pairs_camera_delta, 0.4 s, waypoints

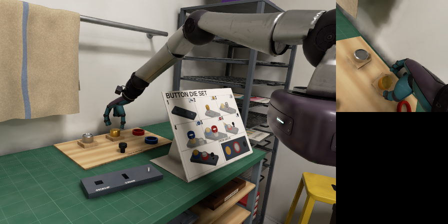R -234 54 1010, -7 97 22, -88 -16 44, 61, tips 15 9 124, 24 85 125, 6 85 125, -10 40 66, -21 39 60. Base. Camera 369, 7 -97 -22

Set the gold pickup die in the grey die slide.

position x=-2 y=+32 z=+6 rotation rx=-0.1 ry=+0.0 rz=-0.2 grip=-12 thumb thumb_x=+0 thumb_y=+6 thumb_z=+0 index index_x=+0 index_y=-7 index_z=+0 middle middle_x=+0 middle_y=-7 middle_z=+0 ring ring_x=+0 ring_y=+0 ring_z=+0 little little_x=+0 little_y=+0 little_z=+0
